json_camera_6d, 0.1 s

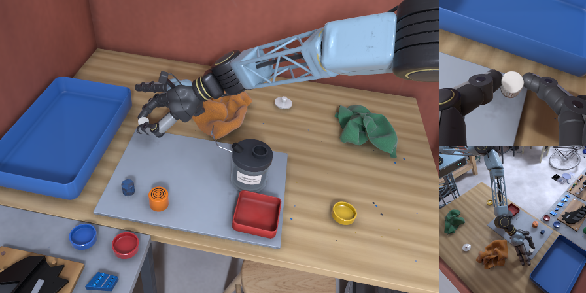R -200 -68 1037, -84 39 38, -7 -77 64, 23, tips 0 -25 175, 30 108 171, 0 21 177, -30 102 174. Camera 749, 6 -72 -69
{"arm": {"position": [-0.200, -0.068, 1.037], "rotation": [-0.542, -0.509, -0.669, -0.070, -0.766, 0.639], "gripper": 0.023, "thumb": [0.000, -0.025, 0.175], "index": [0.030, 0.108, 0.171], "middle": [0.000, 0.021, 0.177], "ring": [-0.030, 0.102, 0.174]}}

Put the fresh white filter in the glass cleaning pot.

{"arm": {"position": [-0.179, -0.095, 0.997], "rotation": [-0.541, -0.507, -0.671, -0.075, -0.766, 0.639], "gripper": 0.008, "thumb": [0.000, -0.017, 0.173], "index": [0.030, 0.106, 0.171], "middle": [0.000, 0.010, 0.173], "ring": [-0.030, 0.109, 0.169]}}
